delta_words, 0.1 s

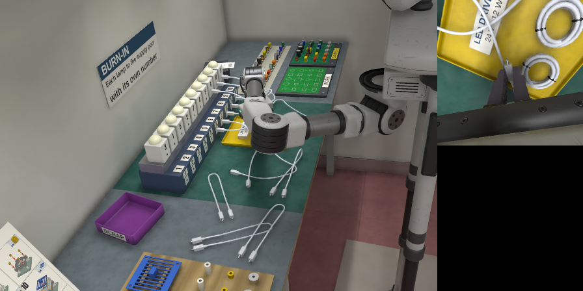R 24 879 1373, -3 100 8, 93 0 36, 11. Base. Camera 926, -7 56 83, 99 13 0

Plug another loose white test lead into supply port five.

R left 20 up 2 near 3 tipaway 1 ccw 10 close 11 B500500500
